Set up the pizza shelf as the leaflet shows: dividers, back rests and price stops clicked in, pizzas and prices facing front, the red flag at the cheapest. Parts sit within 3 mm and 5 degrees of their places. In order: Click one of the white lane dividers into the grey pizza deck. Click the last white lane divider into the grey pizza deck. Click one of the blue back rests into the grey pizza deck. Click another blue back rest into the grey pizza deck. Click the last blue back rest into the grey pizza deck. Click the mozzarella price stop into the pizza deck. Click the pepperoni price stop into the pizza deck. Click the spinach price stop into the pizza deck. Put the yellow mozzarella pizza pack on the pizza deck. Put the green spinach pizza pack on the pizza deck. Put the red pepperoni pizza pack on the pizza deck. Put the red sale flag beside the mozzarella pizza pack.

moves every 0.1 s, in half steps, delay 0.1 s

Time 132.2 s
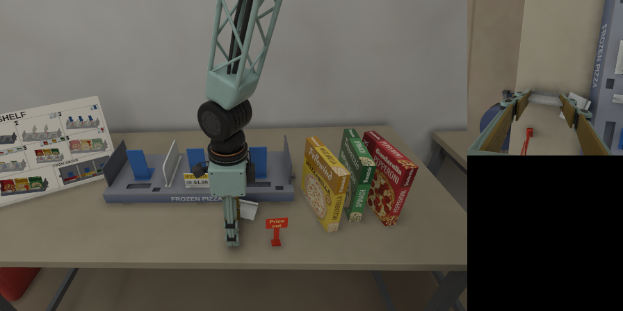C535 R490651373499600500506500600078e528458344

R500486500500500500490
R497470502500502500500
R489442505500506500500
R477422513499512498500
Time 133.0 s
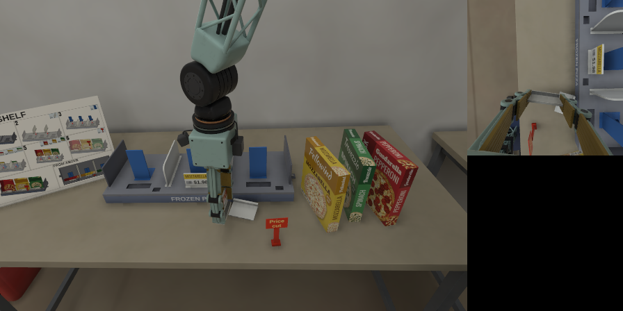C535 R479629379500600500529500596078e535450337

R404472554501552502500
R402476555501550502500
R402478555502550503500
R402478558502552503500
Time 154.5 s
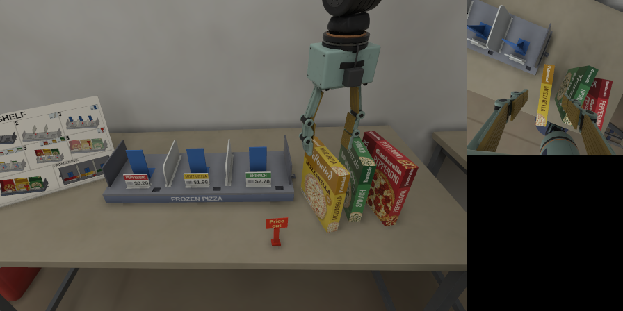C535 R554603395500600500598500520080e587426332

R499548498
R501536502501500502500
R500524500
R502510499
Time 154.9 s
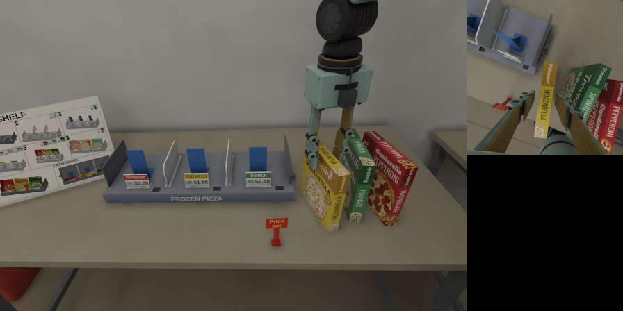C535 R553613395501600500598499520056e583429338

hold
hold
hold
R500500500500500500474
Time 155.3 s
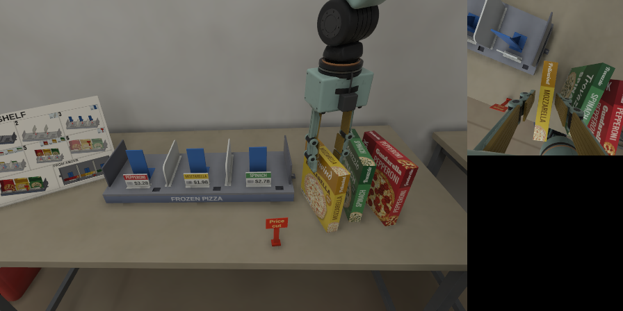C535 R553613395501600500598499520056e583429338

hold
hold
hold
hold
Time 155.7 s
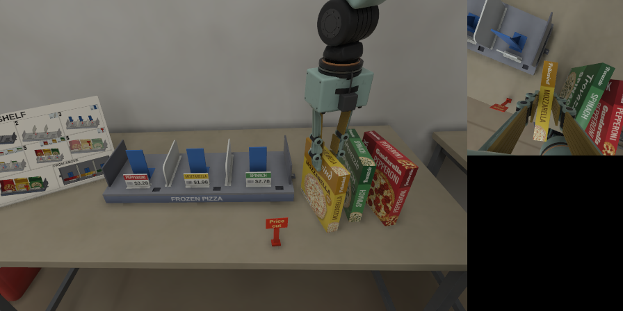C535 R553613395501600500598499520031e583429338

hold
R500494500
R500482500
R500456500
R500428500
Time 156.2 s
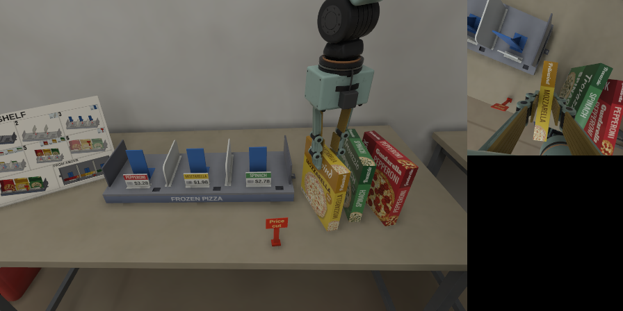C535 R553609395501600500598499520031e585428335

R500404500
R498394501
R494392502500494500500
R484394501500484500500
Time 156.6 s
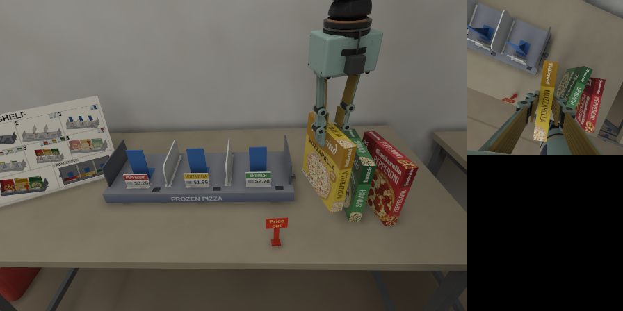C535 R553588395500600501598499522031e593421320

R462406502499474498500
R435426504499464498500
R408456508500458500500
R395486507500456500500
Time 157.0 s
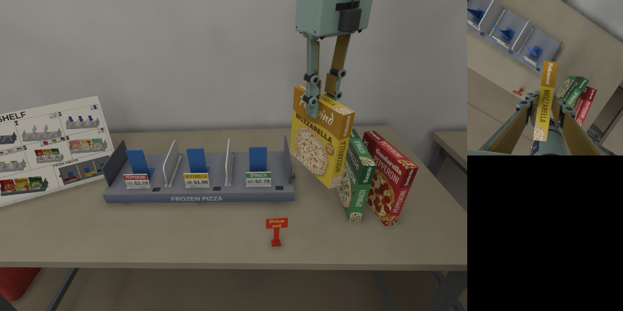C535 R541572395501600501590498544031e592419314

R388504507500456500500
R385512506500456500500
R388512507501456502500
R388512507501456504500
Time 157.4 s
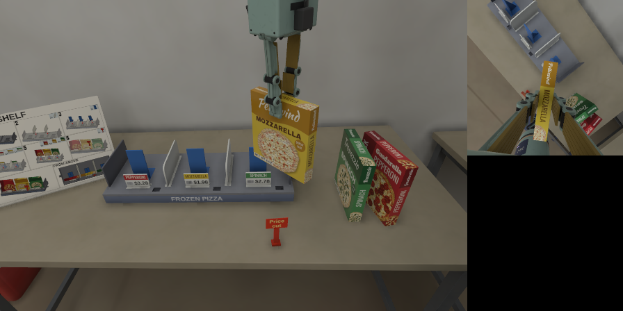C535 R517573397504600501571496571031e579424320

R390512506501456504500
R388512507501454504500
R387512505501454504500
R388512507501456504500
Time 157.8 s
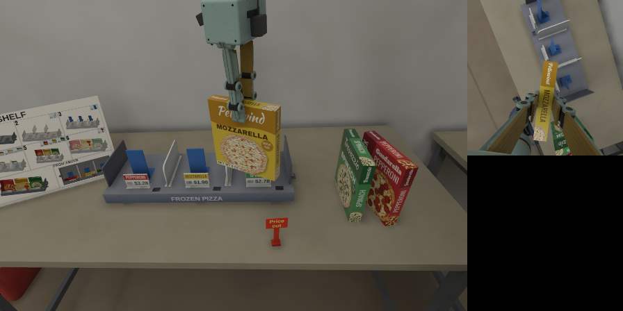C535 R494575398503600502544497590031e565430326

R389512508502456503500
R389514511502456503500
R395516524501460504500
R405518546502468506500
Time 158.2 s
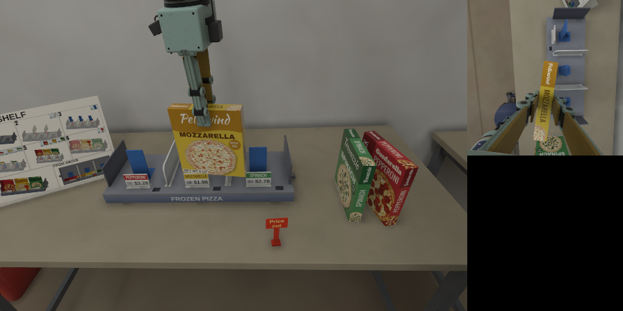C535 R471578401503600503514497599031e549439331

R427522567502480506500
R454522581501490504500
R477520576
R493514556
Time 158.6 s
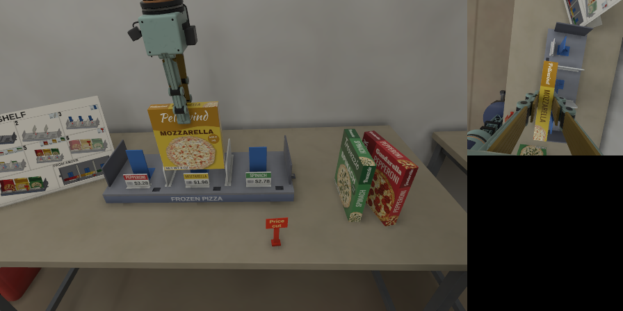C535 R460582416502600502505498600031e540449343

R500506529
R502502513
hold
hold
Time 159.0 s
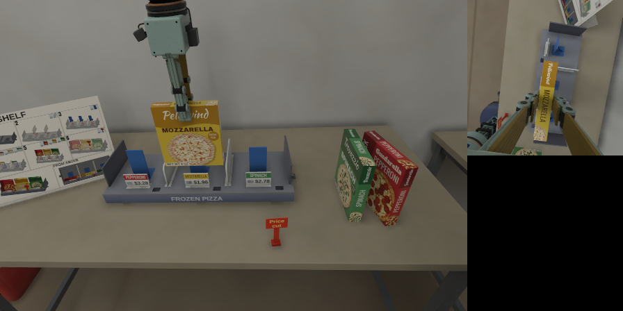C535 R460583420500600503505497600031e540451345

R500498500503500501500
hold
R501502504
R499510513
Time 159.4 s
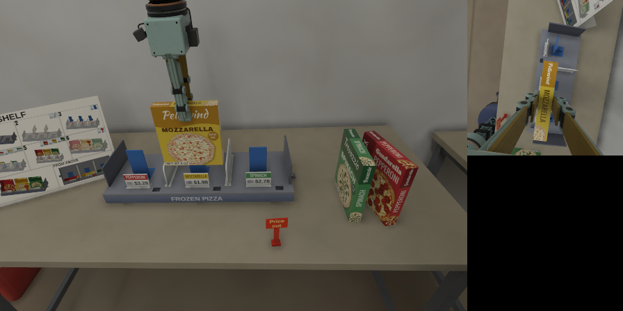C535 R460583420500600504505496600031e540450344

R500520514
R500528510
R501540504
R499554503500500500500
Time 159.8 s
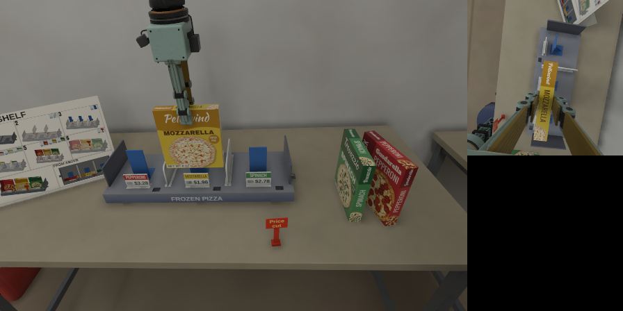C535 R460589422500600504505496600031e538453347

R500560500498500501500
R500556500498500501500
R502544499
R500528500
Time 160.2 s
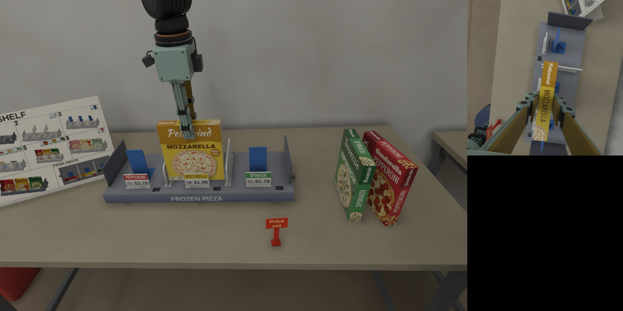C535 R460600423500600503505497600031e536456350

R502512499
hold
R500500500
hold
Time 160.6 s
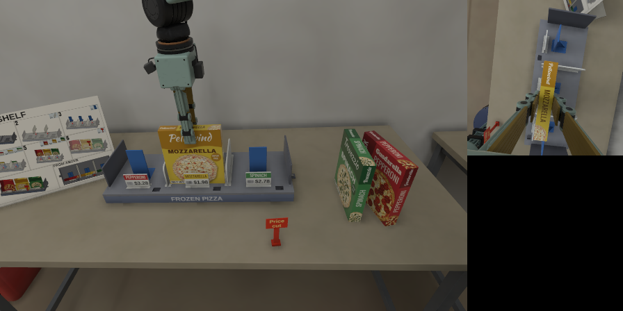C535 R460603422500600503505497600031e535458351

hold
R500500500498500501520
hold
R501500502500500500500
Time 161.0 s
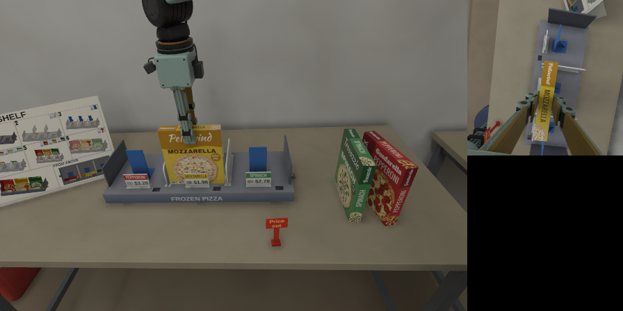C535 R460603423500600502505498600032e535458352

hold
hold
hold
hold
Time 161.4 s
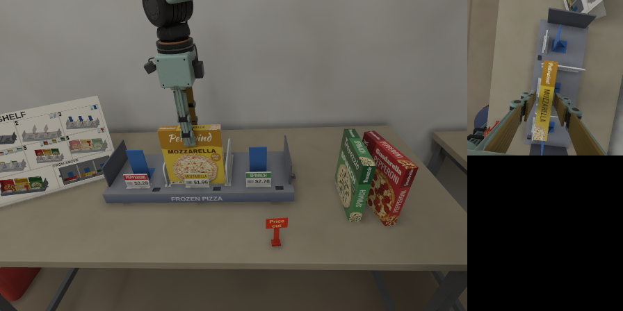C535 R460603423500600502505498600052e535458352

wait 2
R500486500
R502468499
R503438498
R508418497
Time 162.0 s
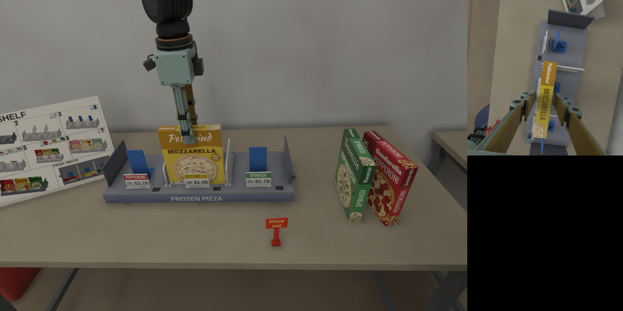C535 R461599422500600502505498600052e537455350

R531424496500502500500
R558446492499508498500
R587480486497520499500
R605502483497534499500
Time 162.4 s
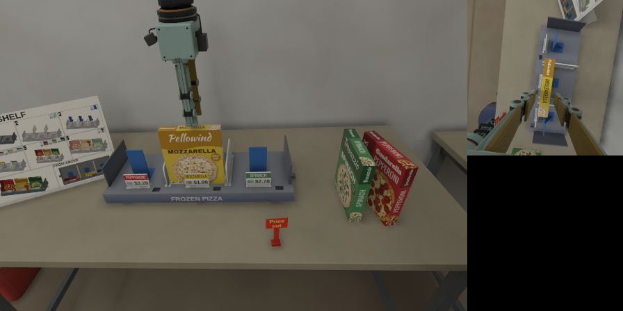C535 R469585421499600503509497600052e547446345

R614512482499544498500
R612512483499548498500
R611512482498552497500
R614514482498552497500
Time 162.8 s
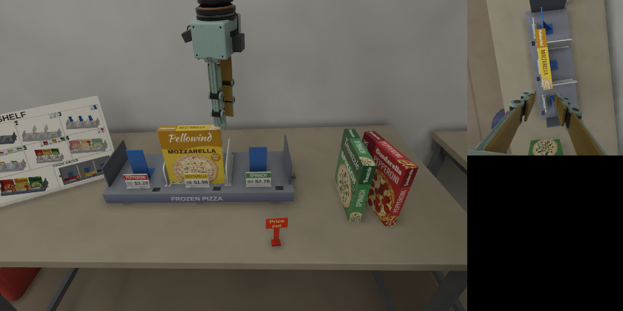C535 R493587417499600503540498592052e561438340

R613514480498552497500
R613512480498552497500
R614512482498552497500
R614512482498552497500
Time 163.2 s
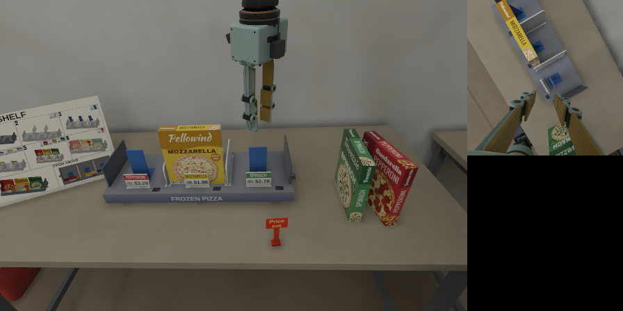C535 R517590413499600502572499570052e574431336

R614514482498552497500
R611514482498552497500
R612514483498552497500
R614512482498550497500
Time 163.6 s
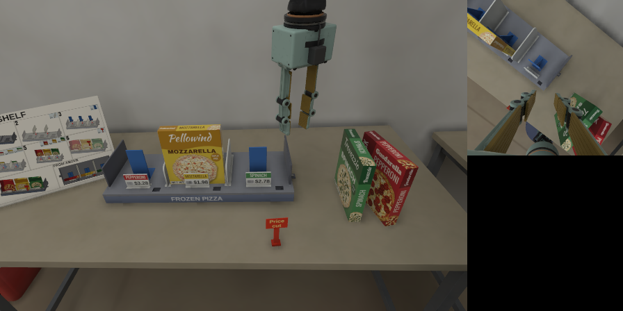C535 R538592410499600501591501542052e583428334

R614514482498550497500
R613514480498548497500
R605514483499540496500
R596510485498528494500
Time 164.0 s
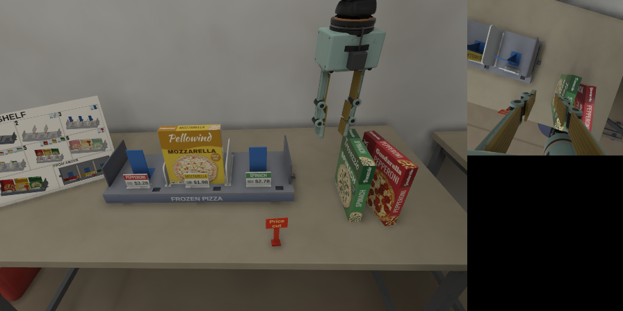C535 R564596405498600500600502503052e597424330

R571508487498514494500
R545506495
R520504498
R506500501499500496500
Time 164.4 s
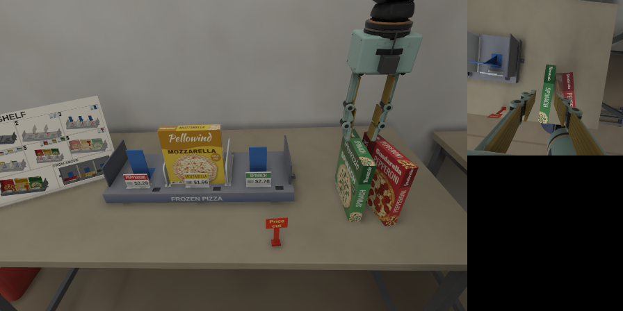C535 R578597403498600500600502493052e601423329

R498500501
hold
hold
hold
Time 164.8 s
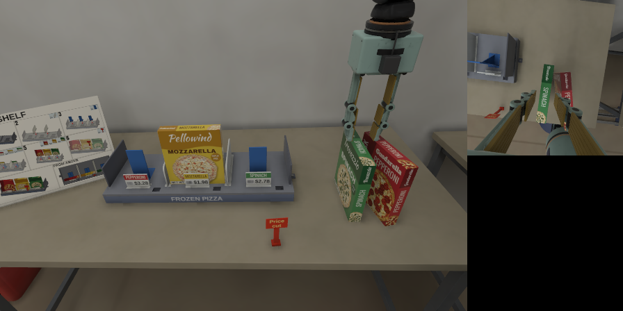C535 R578597403500600500600500493052e601423329

R500512500500500500493
R498526501
R499544503
R500552500502500499500
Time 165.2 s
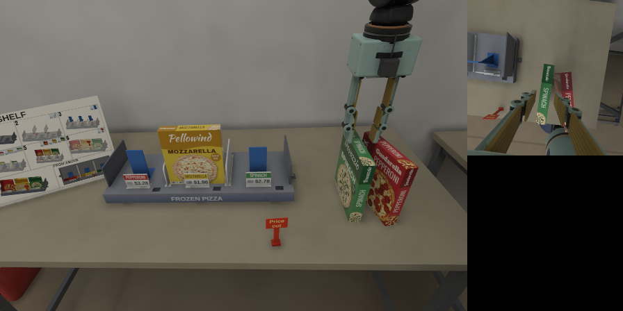C535 R578601403500600500600500493045e599425334

R500546500
R499530498
R500514500
hold
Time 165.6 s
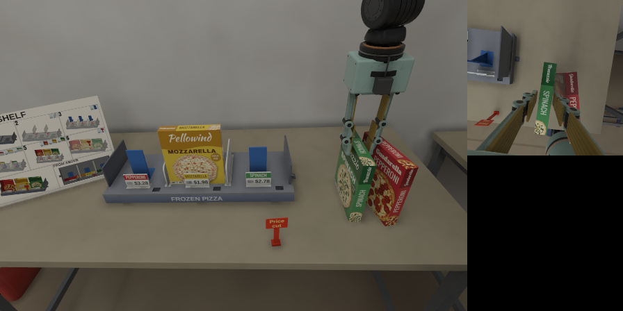C535 R578609403501600500600499493045e597427339

hold
hold
R500500500500500500486
hold
hold
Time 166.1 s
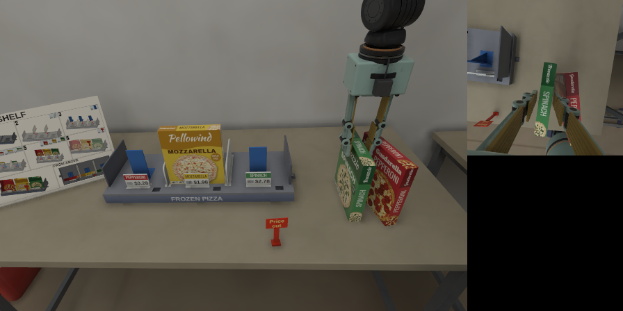C535 R578610403501600501600500493041e597427339

hold
R500492500500500500497
R500478500
R494452502500496500500
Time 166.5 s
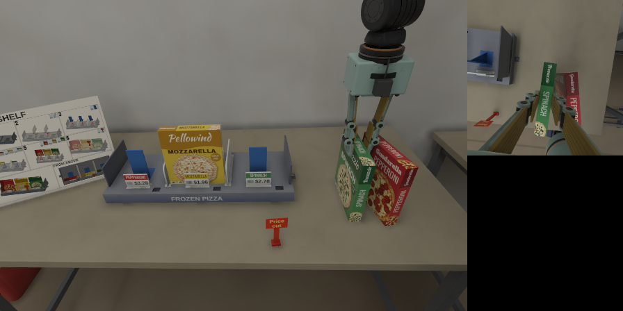C535 R578609403501600501600500493031e597427339

R486424505500488500496
R472404505500474500508
R454398510500458500500
R434406514500448500500
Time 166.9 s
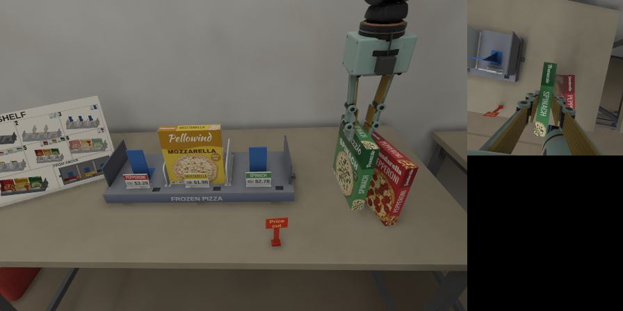C535 R575595404501600501600499503031e599423328

R419420517500442500500
R409428519500440500500
R404434520501442502500
R403436521502442503500
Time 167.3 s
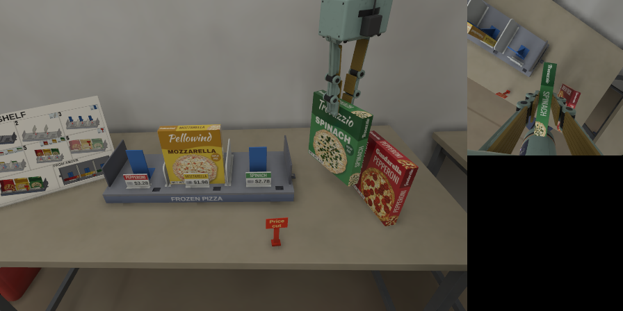C535 R557575408503600501588497547031e595421321

R403438521501442504500
R400436520501440504500
R400440520501440502500
R400450520501442502500
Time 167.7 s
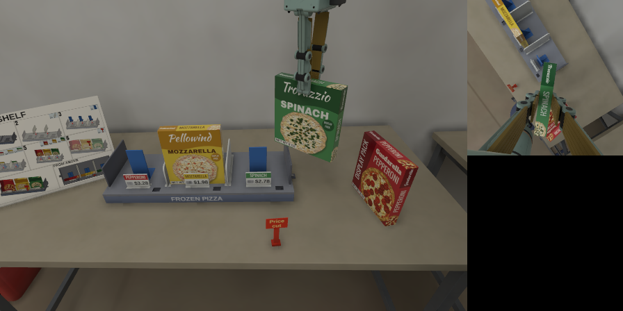C535 R539563411502600502564497577031e590422321

R394468522502442503500
R403504521501446504500
R419550517502448503500
R446586513503458505500
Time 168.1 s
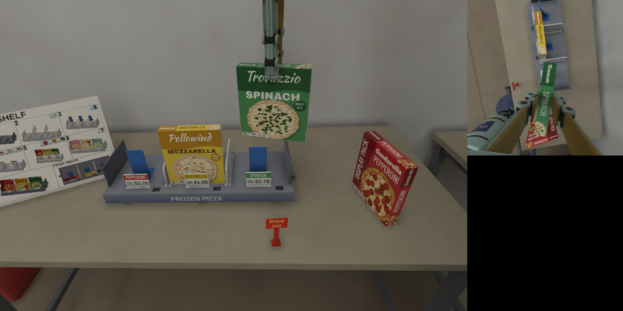C535 R518556416502600502527497596031e580425326

R472600505501474504500
R491586501501488504500
R500562500
R502532499501498502500
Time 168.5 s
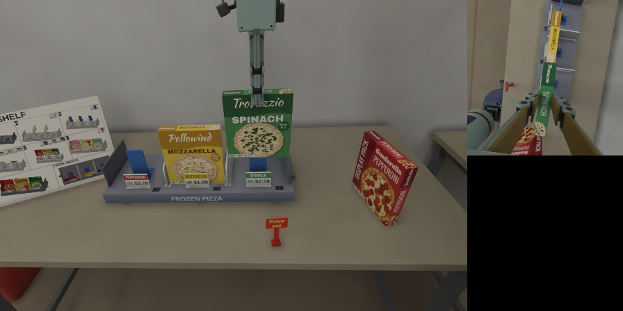C535 R510575417500600503505497600031e572431334

R503512501
hold
hold
hold
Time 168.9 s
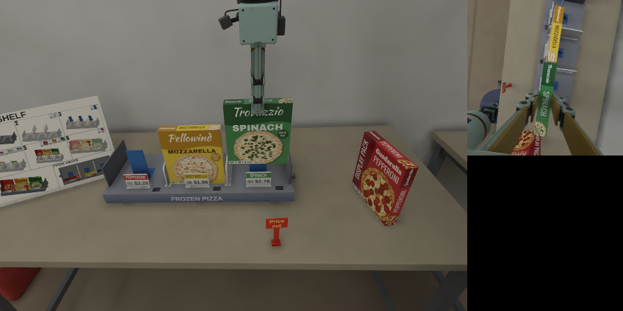C535 R510579417499600504504496600031e571431335

R500506507
R502516513
R501528512
R502536506
